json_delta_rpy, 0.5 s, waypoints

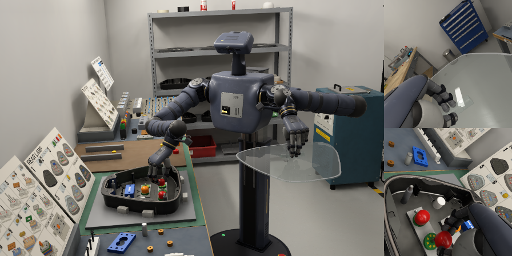R 614 -36 82, 0 0 -100, 95 -31 0, 24, tips 15 26 124, 24 66 125, 7 66 125, -10 43 56, -22 42 51. L 429 446 234, 13 14 -98, -68 -71 -19, 7, tips 16 -36 124, 23 -58 126, 6 -58 126, -10 -43 56, -22 -42 51. Base. Camera 1667 956 734, -76 -59 -29, -60 80 -4

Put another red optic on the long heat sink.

{"right": {"position": {"x": 1.8, "y": 6.9, "z": -18.7}, "rotation": {"roll": 0.0, "pitch": -0.1, "yaw": 0.0}, "grip": 0.09, "thumb": {"thumb_x": 1.0, "thumb_y": 12.0, "thumb_z": -3.1}, "index": {"index_x": -1.2, "index_y": -6.8, "index_z": -1.7}, "middle": {"middle_x": -0.2, "middle_y": -5.9, "middle_z": -2.1}, "ring": {"ring_x": -0.1, "ring_y": 0.2, "ring_z": -0.1}, "little": {"little_x": 0.4, "little_y": 0.0, "little_z": -0.1}}, "left": {"position": {"x": 0.2, "y": -0.7, "z": 1.2}, "rotation": {"roll": 0.2, "pitch": 0.1, "yaw": -0.7}, "grip": 0.00, "thumb": {"thumb_x": 2.0, "thumb_y": -19.9, "thumb_z": -8.0}, "index": {"index_x": -0.8, "index_y": 9.3, "index_z": -3.1}, "middle": {"middle_x": -0.8, "middle_y": 10.8, "middle_z": -5.7}, "ring": {"ring_x": -0.1, "ring_y": -0.3, "ring_z": -0.2}, "little": {"little_x": 0.7, "little_y": 0.9, "little_z": 0.7}}}
